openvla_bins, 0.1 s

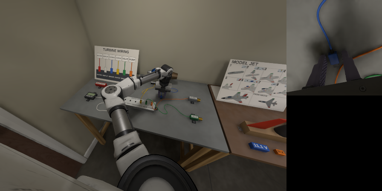R 144 5 755, 0 71 70, 97 18 -18, 30. Camera 550, 0 -71 -70

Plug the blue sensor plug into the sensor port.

128 128 128 128 128 128 69
